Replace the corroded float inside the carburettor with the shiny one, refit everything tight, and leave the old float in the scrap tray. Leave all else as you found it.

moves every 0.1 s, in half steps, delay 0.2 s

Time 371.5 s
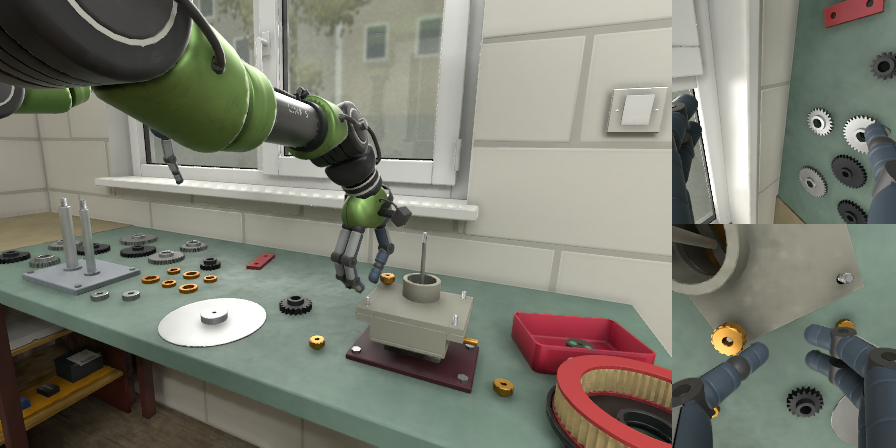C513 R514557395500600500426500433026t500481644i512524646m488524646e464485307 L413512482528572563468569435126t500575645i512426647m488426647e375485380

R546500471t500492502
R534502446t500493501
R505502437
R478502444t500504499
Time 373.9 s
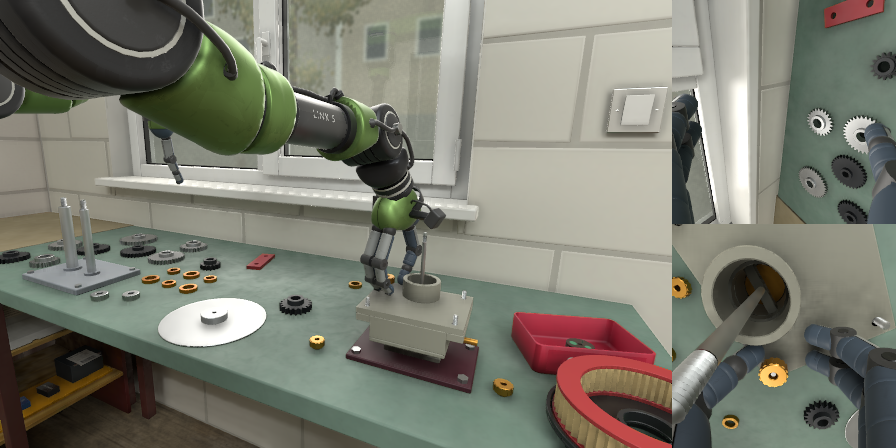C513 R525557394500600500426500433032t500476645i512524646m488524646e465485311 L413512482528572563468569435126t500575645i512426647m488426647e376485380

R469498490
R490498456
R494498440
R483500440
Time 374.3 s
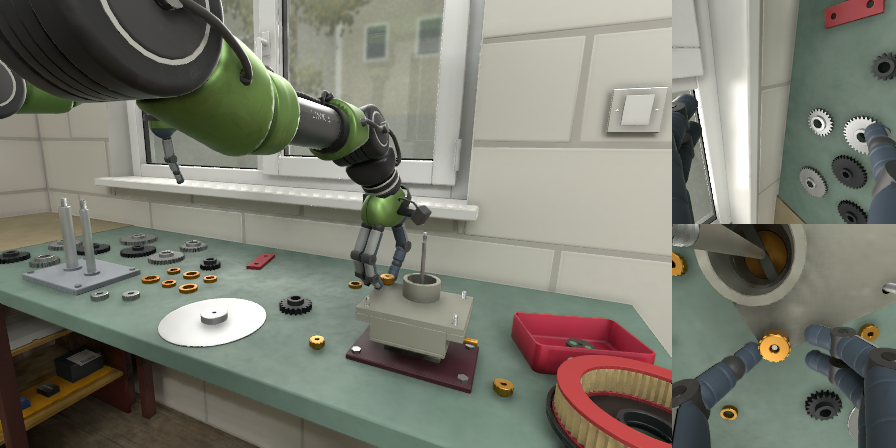C513 R520557396500600500426500433035t500473646i512524646m488524646e466485311 L413511481528572563468569435126t500575645i512426647m488426647e375485380

R487502449t500509499
R502502467t500512498
R524498502t500511498
R537498536t500502500
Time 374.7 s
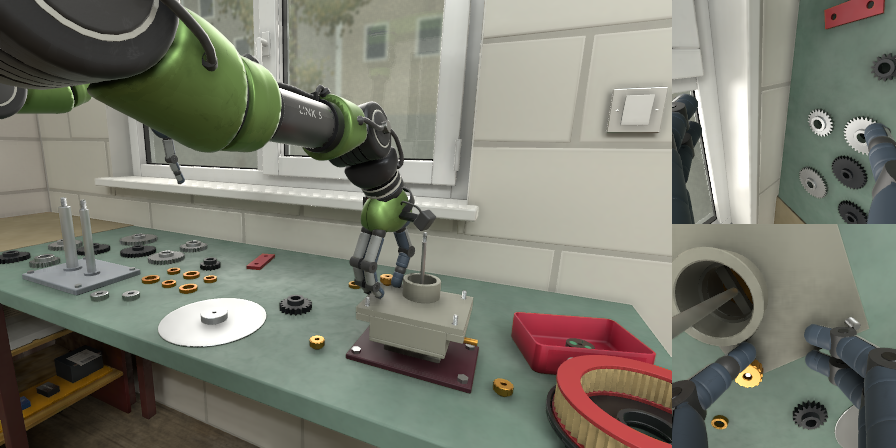C513 R520557387500600500426500433033t500474645i512524646m488524646e460484304 L413511481528572563468569435126t500575645i512426647m488426647e376485380

R532500554t500498500
R517500553t500497501
R498500540
R487498527
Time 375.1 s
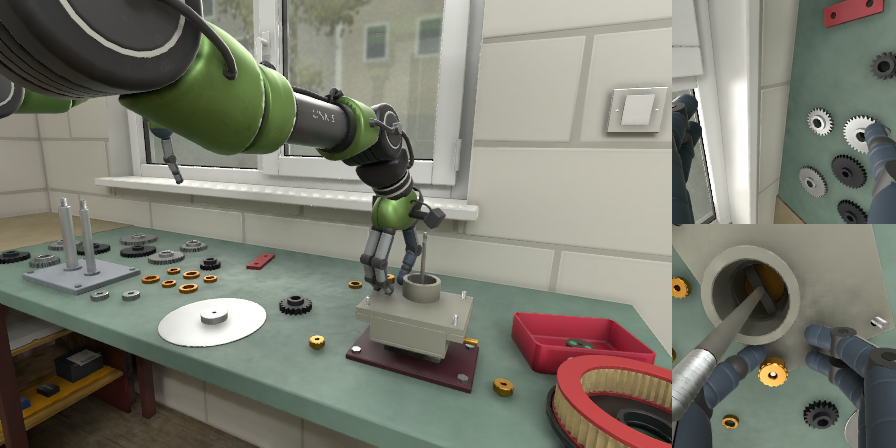C513 R525557394500600500426500433031t500476645i512524646m488524646e465485311 L413512482528572563468569435126t500575645i512426647m488426647e375485380

R484498512
hold
hold
hold
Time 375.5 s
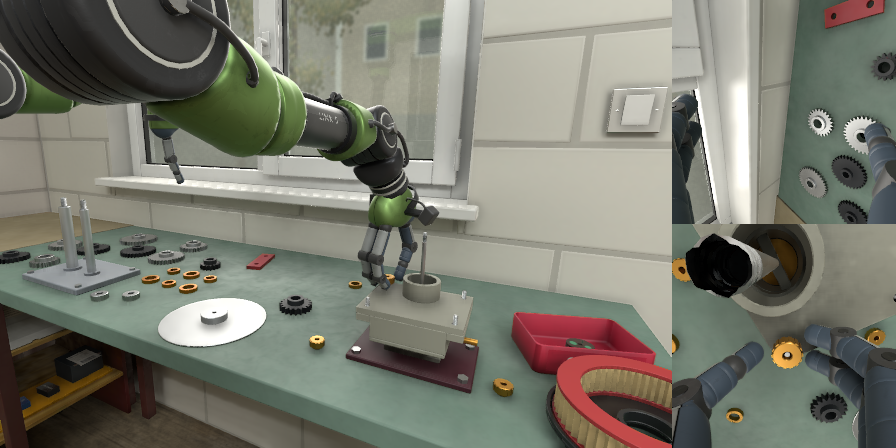C513 R523557397500600500426500433032t500475646i512524646m488524646e466486313 L413511481528572563468569435126t500575645i512426647m488426647e375485380

hold
hold
hold
R498498499502484501500t500504500i500497500m500496500
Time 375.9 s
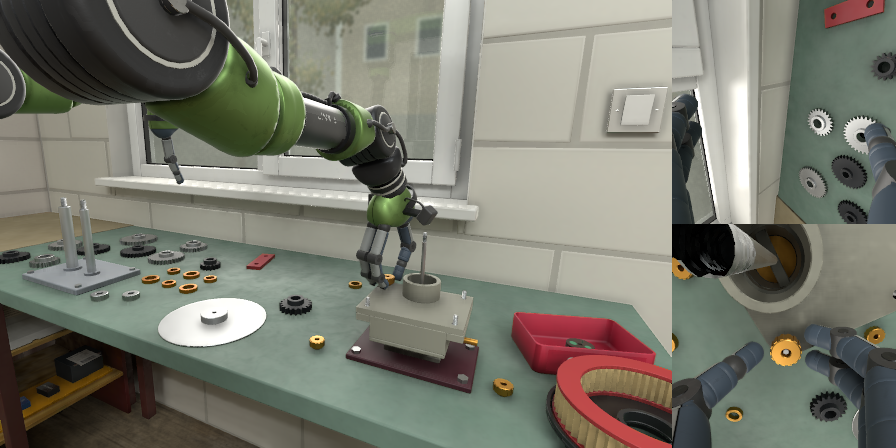C513 R523557398500600500426500433032t500475646i512524646m488524646e466486313 L413512481528572563468569435126t500575645i512426647m488426647e376485380

R498496499502472501500t500505500i500496500
R500498500500472500500t500505500m500496500
R501500498t500505500i500496500m500496500
Rt500505500i500496500m500496500
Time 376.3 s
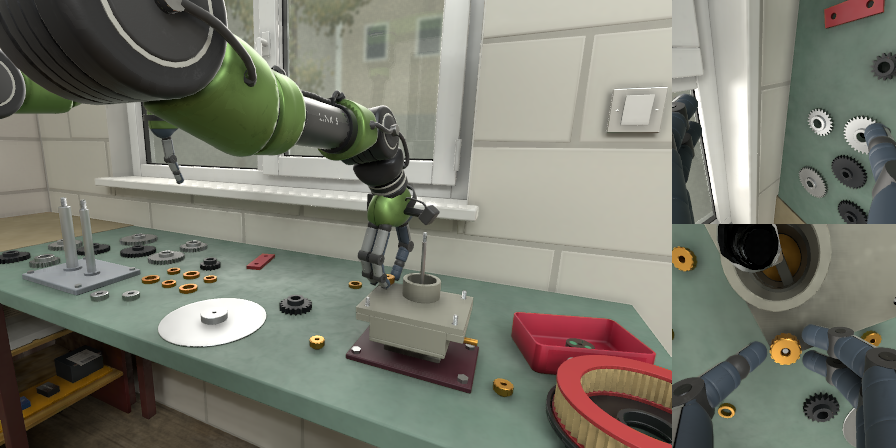C513 R523557398500600500434500425025t500479646i512521646m488521646e466486313 L413511481528572563468569435126t500575645i512426647m488426647e375485380

Rt500505500m500496500
Rt500505500i500496500m500496500
Rt500500499i500496500m500501500
Rt500499499i500499500m500501500
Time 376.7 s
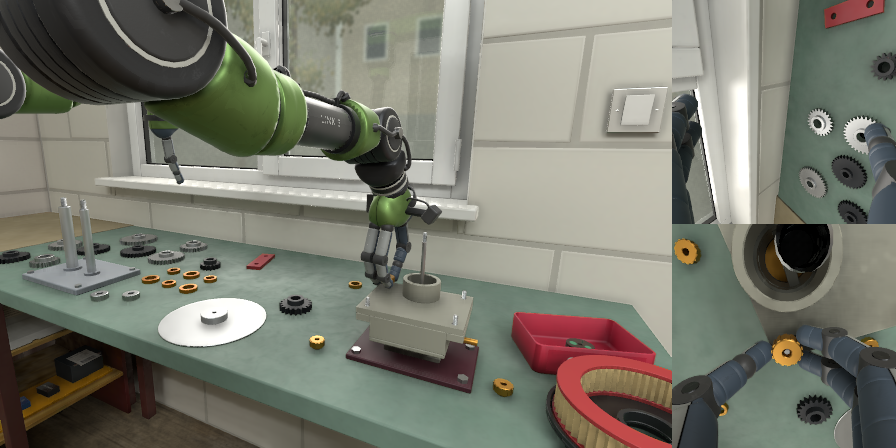C513 R523557398500600500436500423018t500483646i512517647m488518647e466486313 L413511481528572563468569435126t500575645i512426647m488426647e375485380

Rt500513495i500493498m500491497
Rt500525489i500485494m500482493
R498500499500504500500t500522490i500486494m500484494
R496500500500528500500t500521490i500486494
R496498500500554500500t500523489i500483493m500482493
R496498500500576500500t500526486i500481491m500480491
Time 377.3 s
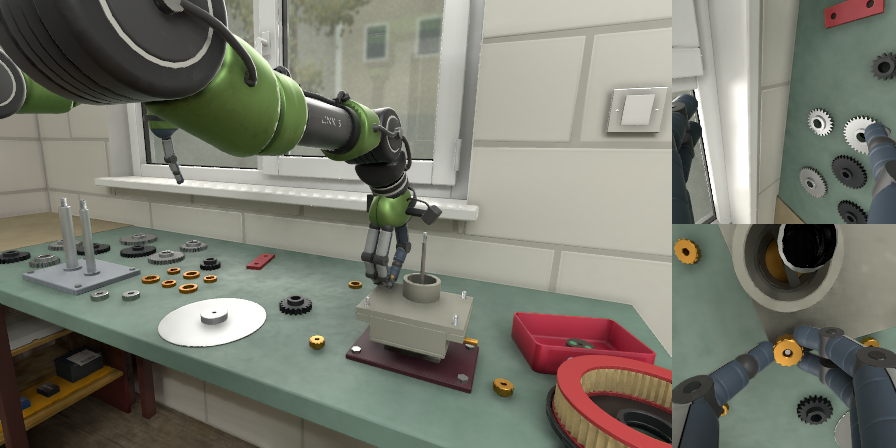C513 R523557398500600500436500423014t500485645i512516646m488516646e466486313 L413512481528572563468569435126t500575645i512426647m488426647e375485380

R497498501502586501500t500529484i500479490m500478490
R497498501501590498500t500530483i500478490m500477490
R497498501501590498500m500478490
R497498501501590498500
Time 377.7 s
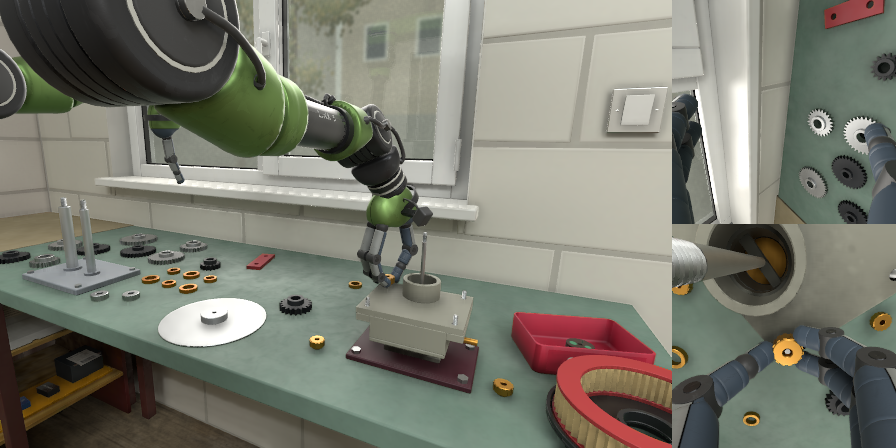C513 R523557398499600500413499450013t500485645i512516646m488515646e468486314 L413511481528572563468569435126t500575645i512426647m488426647e376485380

R500498500500586500500
R499498502500562500500
hold
hold
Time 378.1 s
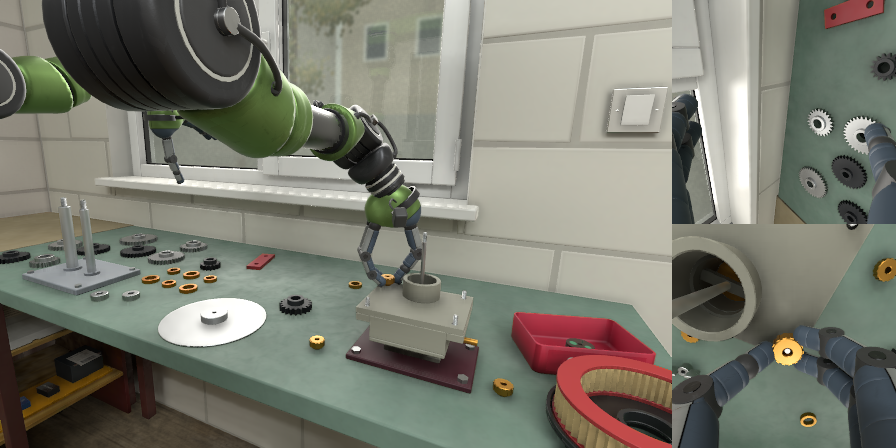C513 R523557398500600500400500498012t500486645i512516646m488514645e471486320 L413511481528572563468569435126t500575645i512426647m488426647e376485380

hold
Ri500477489
hold
R497496501t500516493i500488495m500489496
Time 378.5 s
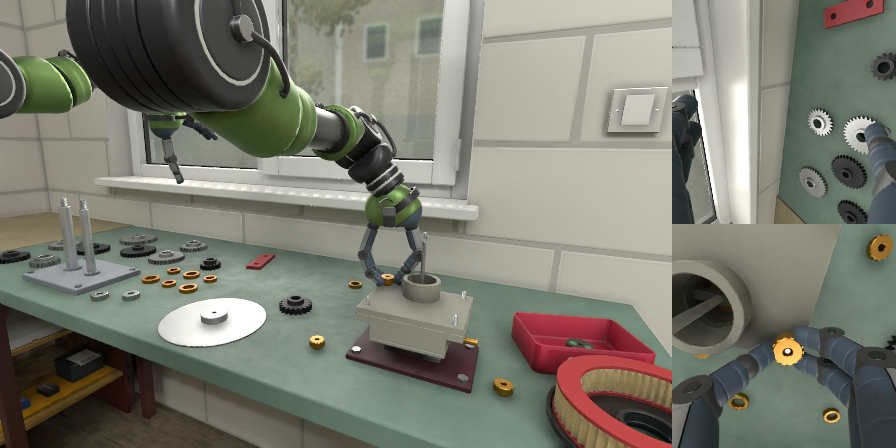C513 R523557398500600500401500513012t500486644i512516646m488514645e472486322 L413511481528572563468569435126t500575645i512426647m488426647e375485380

R496496498t500501500i500499500m500499500
R497494496t500499500i500501500m500501500
Rt500498500i500503500m500502500
R497498496500484500500t500497500i500504500m500503500
R496500498500452500500t500493500i500507500m500507500
R498502499500424500500t500492500m500508500
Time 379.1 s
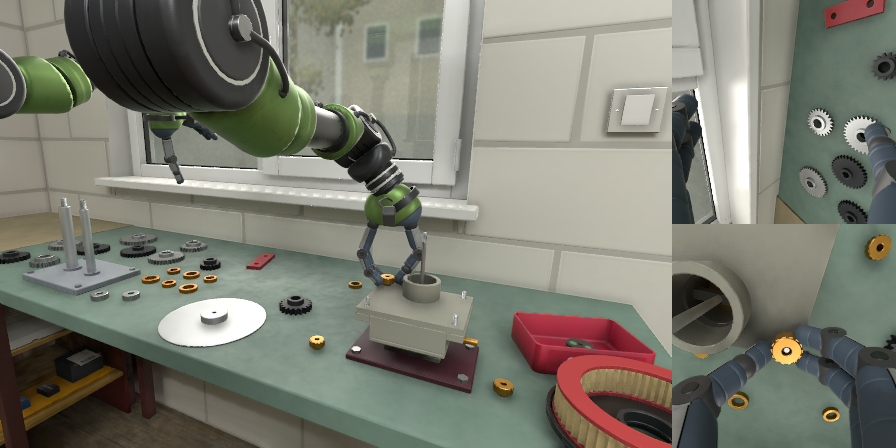C513 R523557398500600500401500513018t500482645i512518646m488517646e471486321 L413511481528572563468569435126t500575645i512426647m488426647e375485380

R498500499501406498500t500494500i500503500m500506500
R501498498503402499500
R500498500503400499500
R503498499503416499500
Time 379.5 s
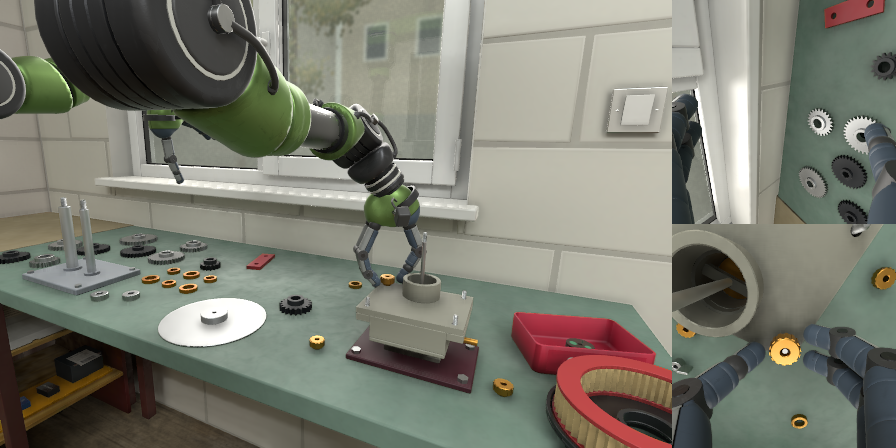C513 R523557398499600499402499478031t500476645i512524646m488523646e469486317 L413511481528572563468569435126t500575645i512426647m488426647e375485380

R503498499502446496500
hold
hold
hold
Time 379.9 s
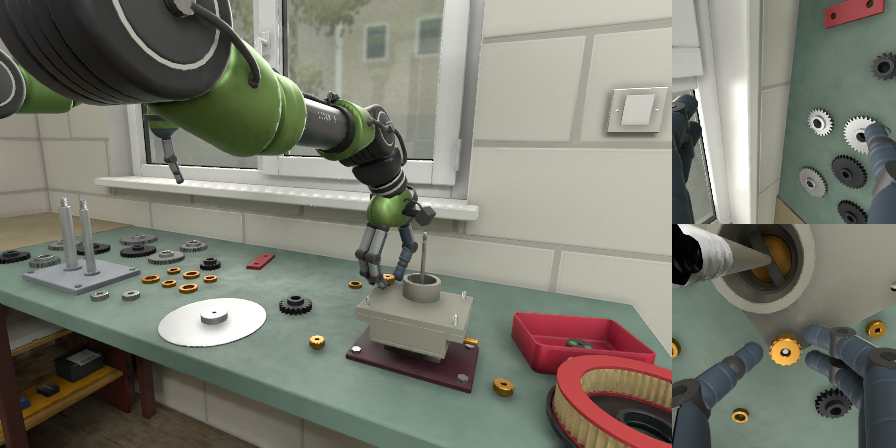C513 R523557398499600500424500435033t500474645i512524646m488524646e466486313 L413511481528572563468569435126t500575645i512426647m488426647e376485380

hold
R498498499t500504500i500497500m500497500
R496496498499502502500i500496500m500496500
R496498498t500505500i500496500
R498500499t500505500i500496500m500496500
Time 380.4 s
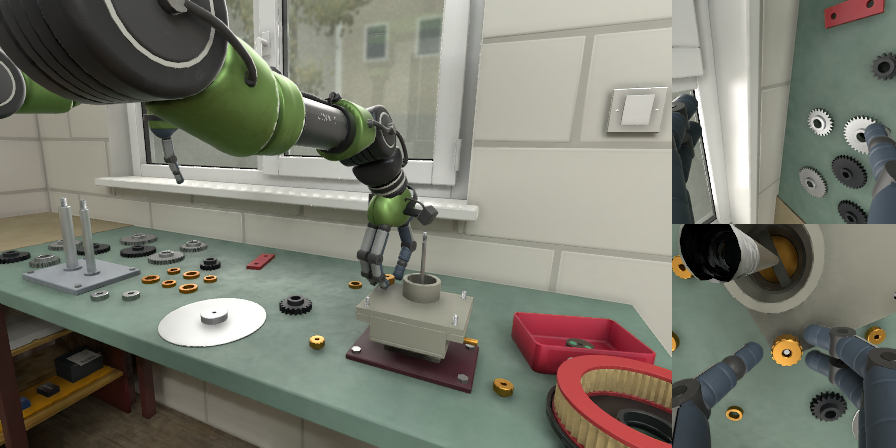C513 R523557398500600500426500433030t500476645i512523646m488523646e466486313 L413511481528572563468569435126t500575645i512426647m488426647e375485380

Rt500505500i500496500m500496500
Rt500505500i500496500m500496500
R499500497t500499500i500496500m500496500
Rt500499500i500499500m500496500
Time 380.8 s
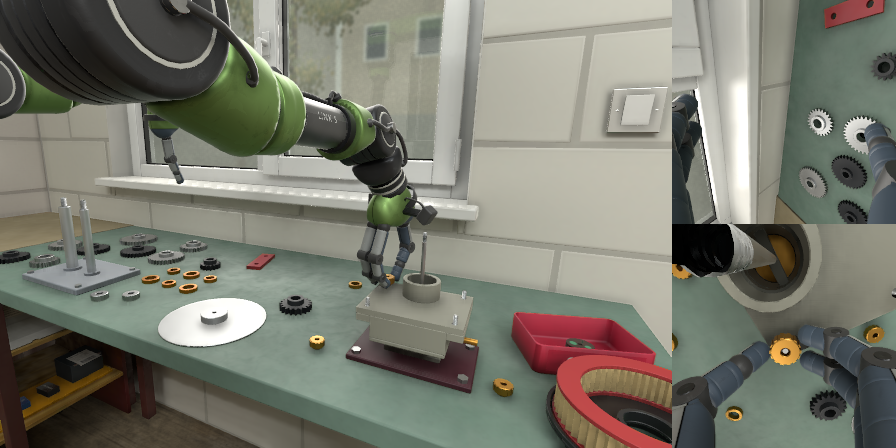C513 R523557398500600500426500433021t500481645i512519646m488519646e466486313 L413511481528572563468569435126t500575645i512426647m488426647e375485380

Ri500501500m500496500
Rt500506498i500497499m500498499
Rt500518493i500487496m500490496
R500500500500504500500t500520492i500485495m500488495
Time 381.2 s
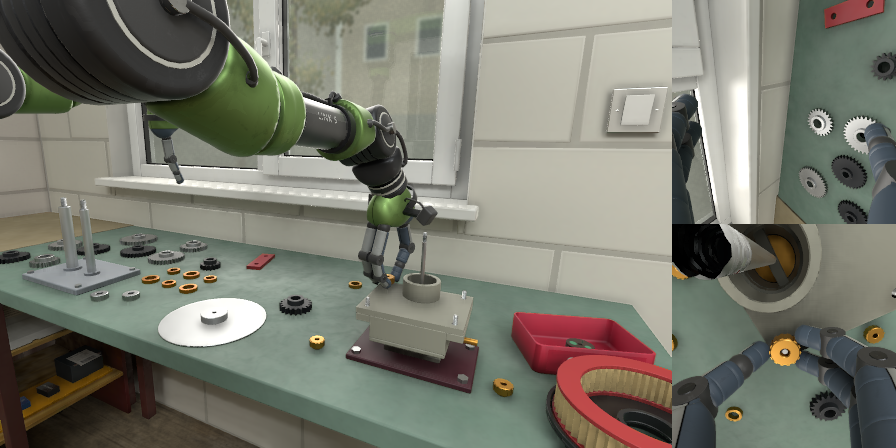C513 R523557398500600500426500433019t500480646i512517646m488515646e466486313 L413511481528572563468569435126t500575645i512426647m488426647e375485380

R497500501500526500500t500516493i500489496m500490496
R496498503500550500500t500518492i500487495m500487495
R496498503500570500500t500520490i500484493m500484493
R497498501500578500500t500523488i500482492m500483492
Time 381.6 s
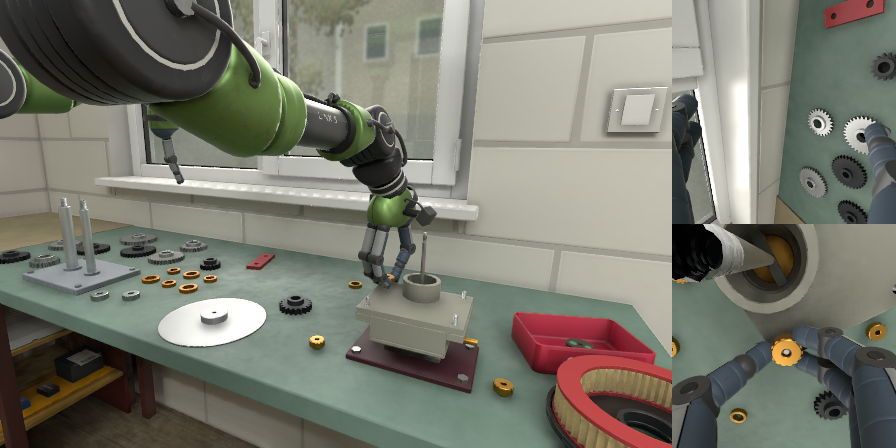C513 R523557398499600500421499439014t500484645i512515646m488515646e467486313 L413511481528572563468569435126t500575645i512426647m488426647e375485380

R499498502501582498500t500526486i500479490m500481491
R499498502501578498500t500528484i500477489m500480491
R499498502501556498500
Rt500528485
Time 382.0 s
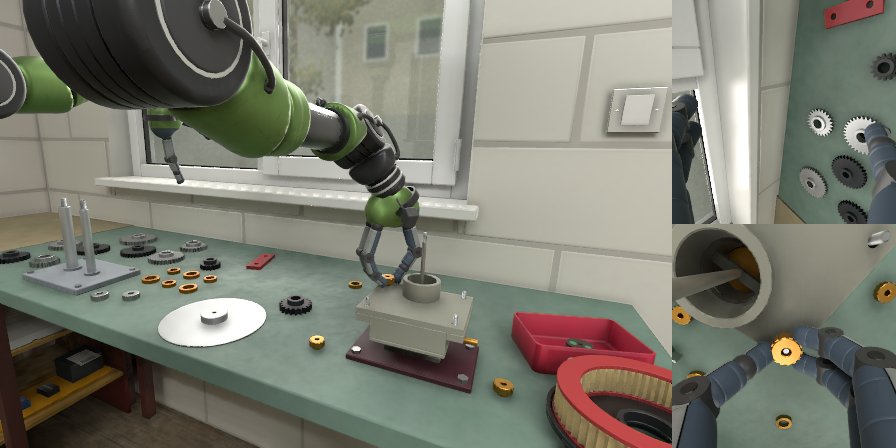C513 R523557398499600500402499483013t500484644i512515646m488513645e470486318 L413511481528572563468569435126t500575645i512426647m488426647e376485380

hold
R497496501
R497496501500502500500
hold
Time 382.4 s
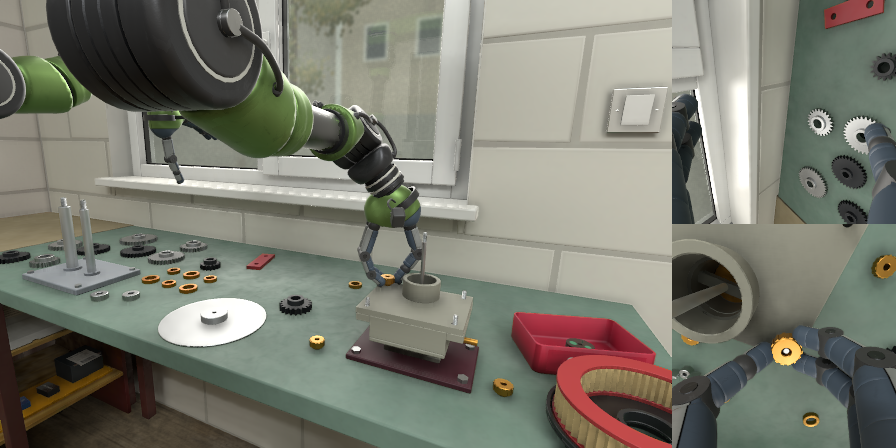C513 R523557398499600500400499495012t500484644i512515646m488513645e470486320 L413511481528572563468569435126t500575645i512426647m488426647e376485380

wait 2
R498496499t500515494i500488495m500490496
R497494496t500501500i500499500m500499500
Rt500499500i500501500m500501500
R497496496501494498500t500498500i500502500m500502500
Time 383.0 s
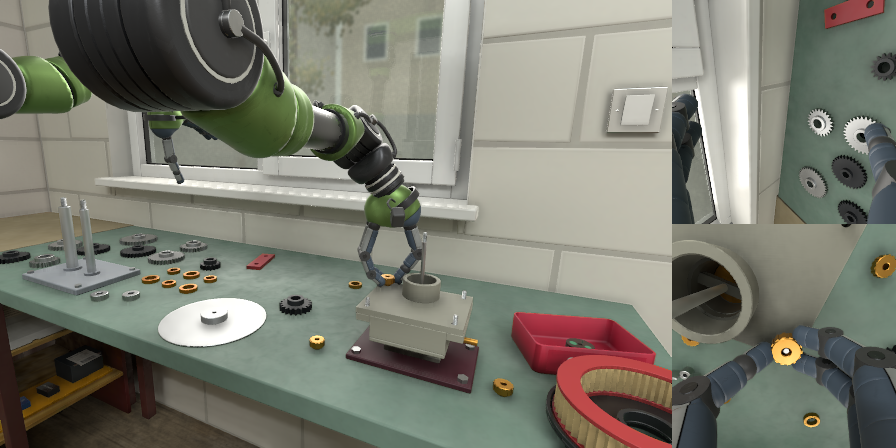C513 R523557398499600500400499496013t500484644i512516646m488513645e470486320 L413511481528572563468569435126t500575645i512426647m488426647e375485380

R499498497500462500500t500497499i500504499m500503499
R499500497500424500500t500495500i500506500m500507500
R499502497500396500500t500493500i500507500m500509501
R498500499503390499500t500496501i500505501
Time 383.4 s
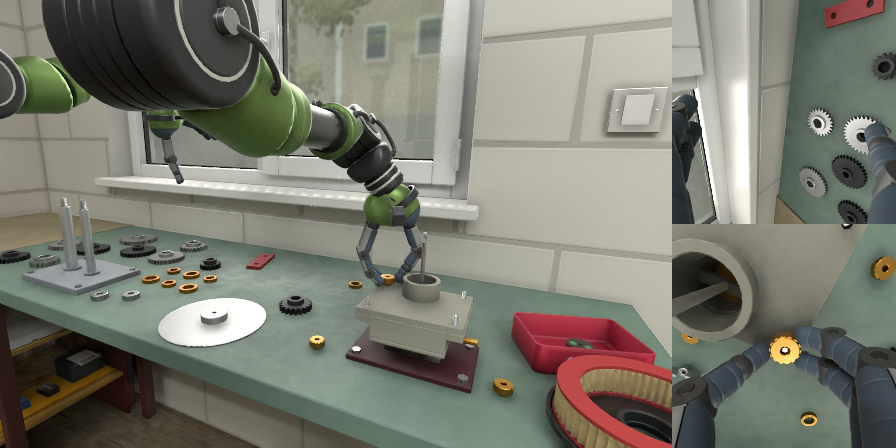C513 R523557398499600500400499490019t500480645i512518646m488515645e470486318 L413511481528572563468569435126t500575645i512426647m488426647e375485380

R500498500504420497500
R503496499504456497500
hold
hold
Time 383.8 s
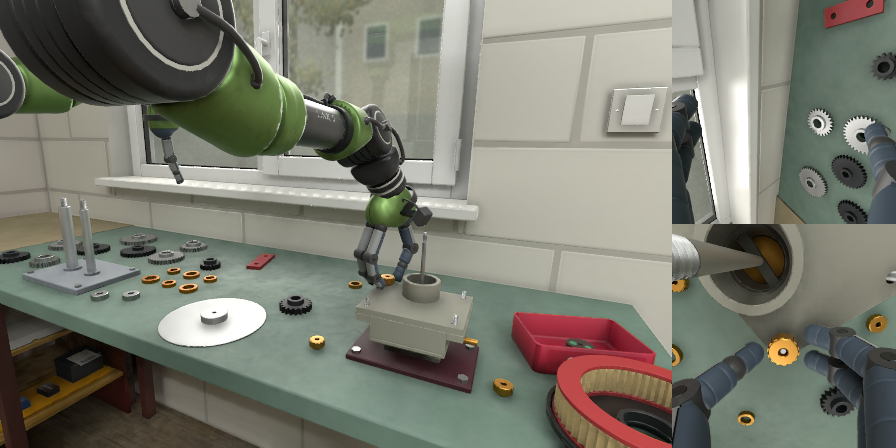C513 R522557398499600500423499436032t500475645i512524647m488524646e466486313 L413511481528572563468569435126t500575645i512426647m488426647e375485380

R498500499500498500500
Rt500499500
hold
hold
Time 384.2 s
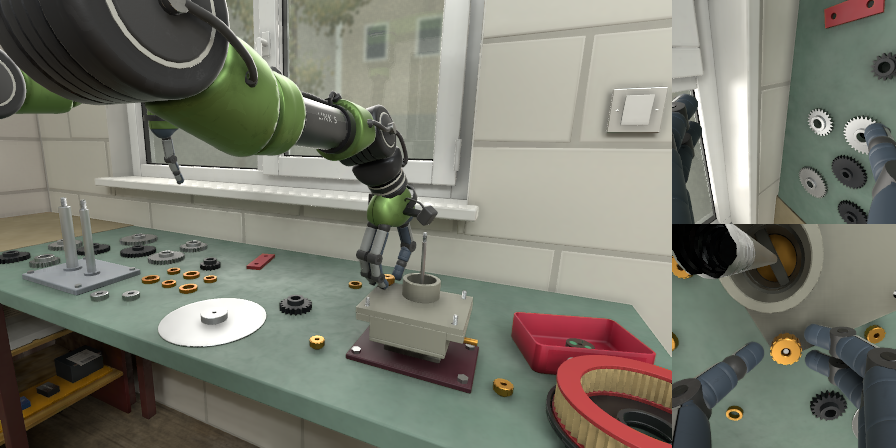C513 R523557398500600500426500433032t500475645i512524647m488524646e466486313 L413511481528572563468569435126t500575645i512426647m488426647e376485380

R501498498t500505500i500495500m500496500
R501496498t500505500
R501498498i500495500m500496500
Rt500505500i500495500m500496500
Rt500505500i500495500m500496500
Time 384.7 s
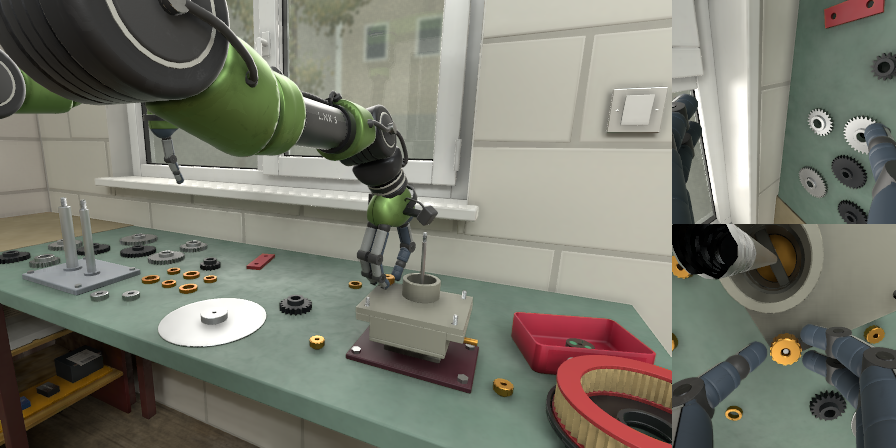C513 R523557398500600500426500433025t500478645i512521647m488521646e466486313 L413511481528572563468569435126t500575645i512426647m488426647e375485380

R499500497i500495500m500496500
Ri500495500m500496500
Rt500499500i500500499m500496500
Rt500506498i500495498m500497499
Rt500519492i500486494m500488495
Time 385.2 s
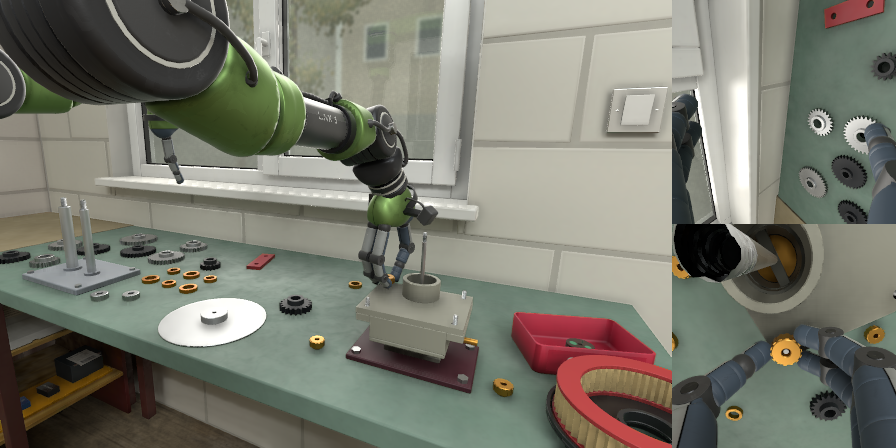C513 R523557398500600500426500433018t500481646i512516647m488516647e466486313 L413511481528572563468569435126t500575645i512426647m488426647e375485380

Rt500529485i500478491m500480491
R498500499500504500500t500523489i500483493m500484493
R497498501500526500500i500483493
R496498503500550500500t500521490i500482493
R497498501500568500500t500522489i500481492m500484493
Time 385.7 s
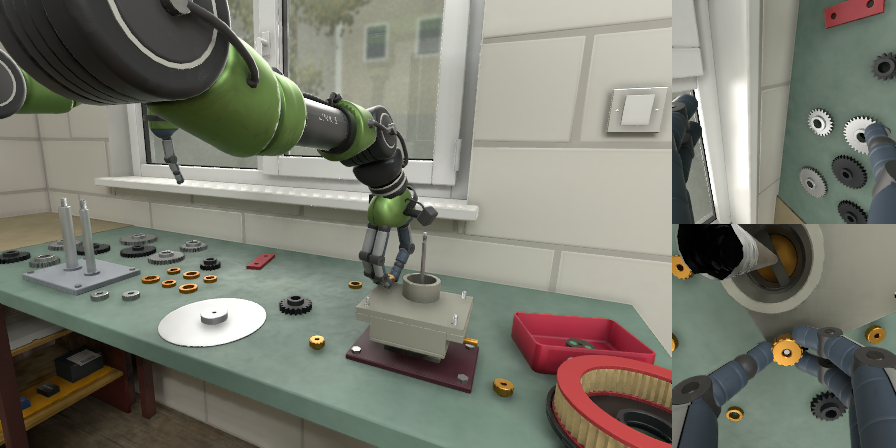C513 R523557398500600500425500434013t500485644i512515646m488515646e466486313 L413511481528572563468569435126t500575645i512426647m488426647e375485380

R497498501500576500500t500525487i500479491m500482493
R497498501500580500500t500528484i500476489m500480491
R499498502501576498500t500529483i500475488m500479490
R499498502501556498500m500480491
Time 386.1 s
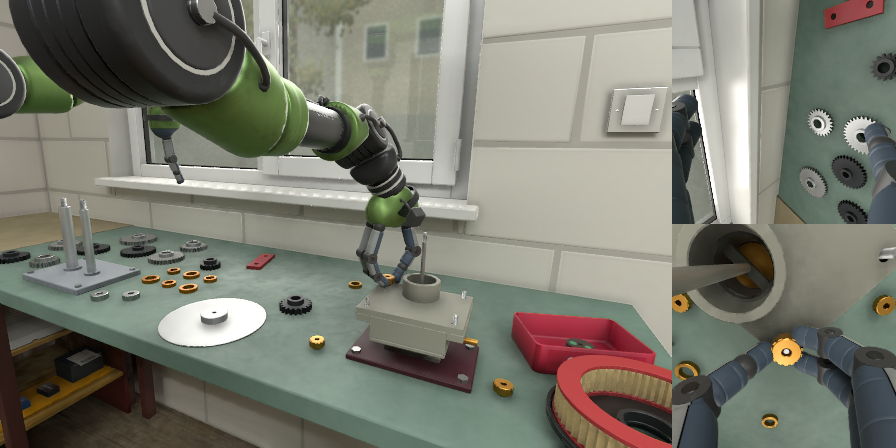C513 R523557398499600500406499465013t500485644i512515646m488514645e468486315 L413511481528572563468569435126t500575645i512426647m488426647e376485380

Rt500529484
hold
hold
hold
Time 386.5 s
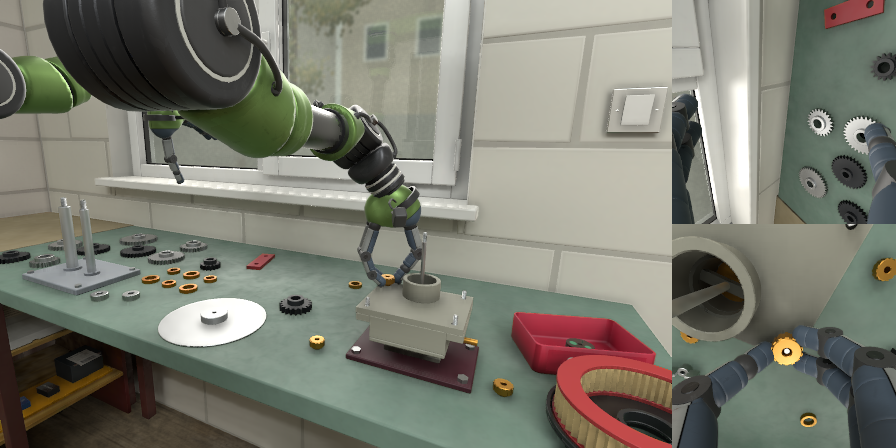C513 R523557398499600500400499493012t500485644i512515646m488513645e470486319 L413511481528572563468569435126t500575645i512426647m488426647e376485380

R498496499t500522489i500481492m500485494
R497494496t500508497i500493498m500495498
Rt500499500i500501500m500501500
R497496496500494500500t500498500i500502500m500502500
R497498496500462500500t500498500i500503500m500503500
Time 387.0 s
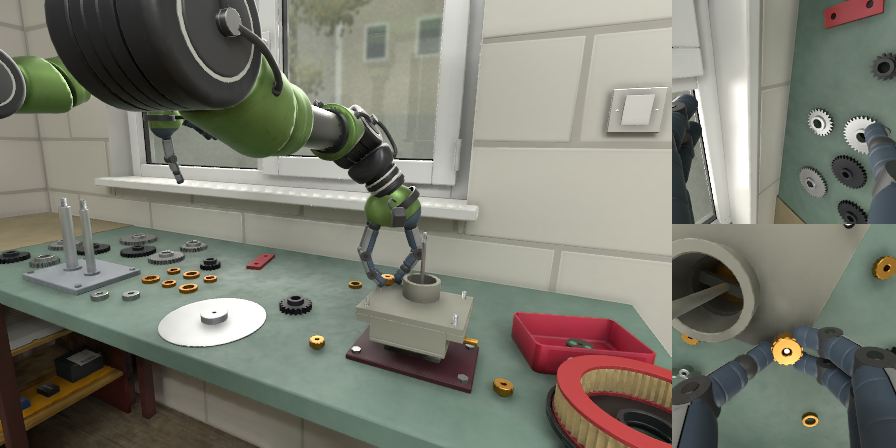C513 R523557398499600500400499494014t500484644i512516646m488514646e470486319 L413511481528572563468569435126t500575645i512426647m488426647e375485380

R497500496500426500500t500497500i500504500m500504500
R497500496500398500500t500494500i500507500m500508500
R498500499501394498500t500492500i500506500m500507501
R502498501504422497500t500492501i500504500
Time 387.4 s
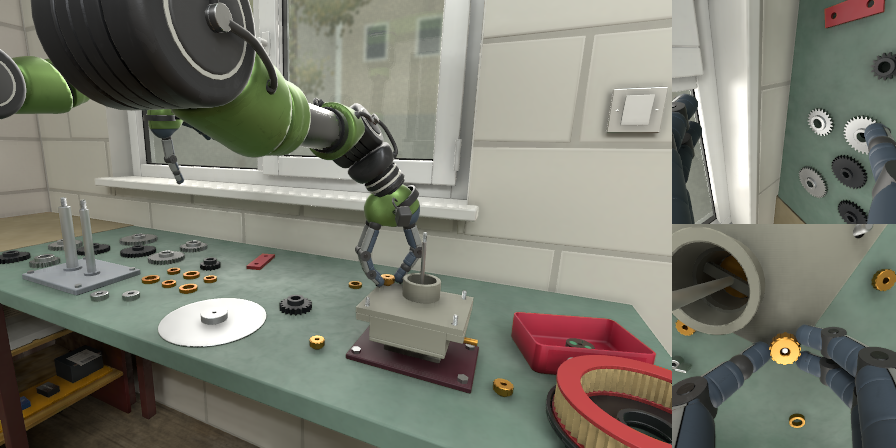C513 R523557398499600499405499470022t500480645i512519647m488518646e468486315 L413511481528572563468569435126t500575645i512426647m488426647e375485380

R504498502504456497500t500497501
R503498499t500501500
Rt500502500
hold
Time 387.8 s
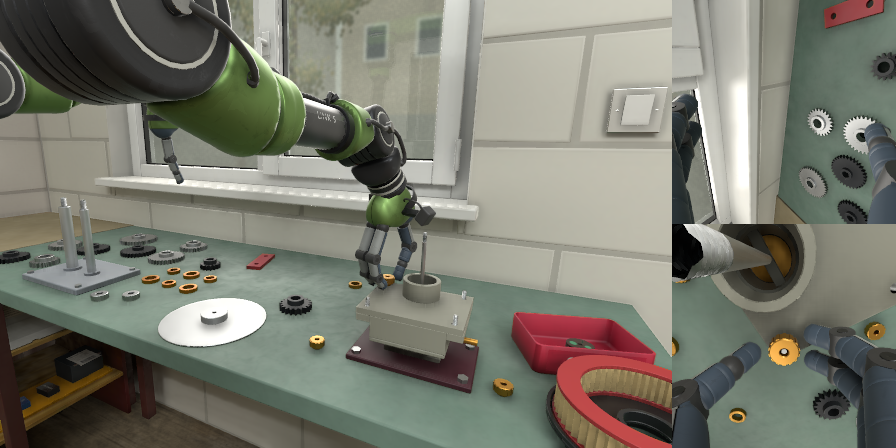C513 R523557398500600500424500435034t500472646i512524647m488524647e466486313 L413511481528572563468569435126t500575645i512426647m488426647e375485380

hold
R499498497t500505500i500495500m500495500
R498496499
R498498499t500505500i500495500m500495500
R498500499t500505500i500495500m500495500
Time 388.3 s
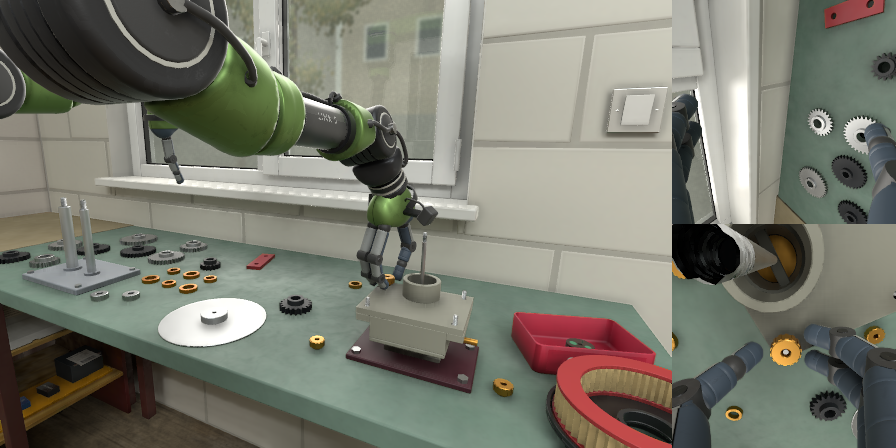C513 R523557398500600500426500433029t500476646i512522647m488522647e466486313 L413511481528572563468569435126t500575645i512426647m488426647e375485380

Rt500505500i500495500m500495500
Rt500505500i500495500m500495500
Rt500500499i500495500m500495500
Rt500506497i500495498m500495498
